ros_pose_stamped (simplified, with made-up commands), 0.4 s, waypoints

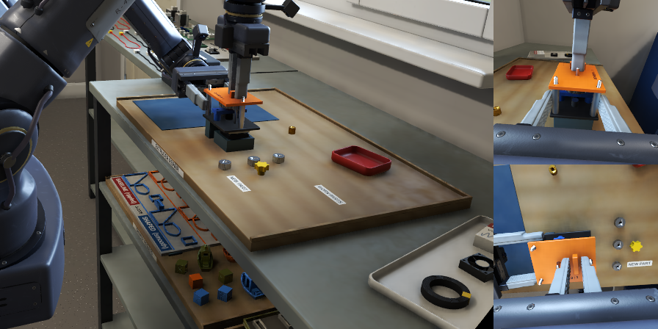R 510 54 121, 0 0 -100, 0 -100 0, 16. L 510 116 81, 0 -99 -13, -100 0 0, 65. Camera 37 -844 405, 45 80 -39, 88 -46 8
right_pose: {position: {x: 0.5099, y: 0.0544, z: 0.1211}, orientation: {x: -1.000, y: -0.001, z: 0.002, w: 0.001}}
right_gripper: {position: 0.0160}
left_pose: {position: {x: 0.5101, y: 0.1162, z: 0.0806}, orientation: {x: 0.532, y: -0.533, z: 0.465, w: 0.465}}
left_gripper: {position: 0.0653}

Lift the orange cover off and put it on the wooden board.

right_pose: {position: {x: 0.5100, y: 0.0544, z: 0.1207}, orientation: {x: -1.000, y: -0.001, z: 0.002, w: 0.001}}
right_gripper: {position: 0.0000}
left_pose: {position: {x: 0.5101, y: 0.1166, z: 0.0789}, orientation: {x: 0.532, y: -0.535, z: 0.465, w: 0.463}}
left_gripper: {position: 0.0554}
